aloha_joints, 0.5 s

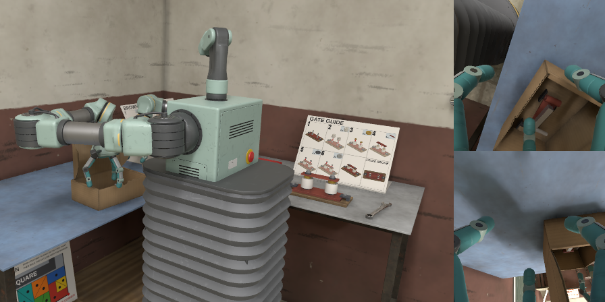R joints 77 46 -73 82 -106 95 47, 565 -219 100, 2 47 -88, -74 60 31, 99, tips 0 -58 147, 50 29 147, -50 29 146. L joints 87 26 -87 116 -124 115 106, 395 75 104, -9 1 -100, 59 80 -4, 100, tips 0 58 146, 50 -29 147, -50 -29 146. Torso joints 337. Base. Camera -613 1065 590, 47 -85 -25, -87 -50 6
[1.525, 0.456, -1.510, 2.032, -2.168, 2.005, 1.846, 0.70, 0.000, 0.058, 0.146, 0.050, -0.029, 0.147, -0.050, -0.029, 0.146, 1.349, 0.804, -1.283, 1.428, -1.845, 1.654, 0.824, 0.70, 0.000, -0.058, 0.147, 0.050, 0.029, 0.147, -0.050, 0.029, 0.146, 0.337, 0.000, 0.000, 0.000]

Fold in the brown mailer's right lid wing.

[1.453, 0.457, -1.549, 2.027, -2.231, 1.955, 1.873, 0.71, 0.000, 0.058, 0.146, 0.051, -0.028, 0.146, -0.050, -0.029, 0.146, 1.347, 0.852, -1.273, 1.516, -1.845, 1.654, 0.857, 0.70, 0.000, -0.058, 0.147, 0.051, 0.029, 0.147, -0.049, 0.028, 0.147, 0.337, 0.000, 0.000, 0.000]
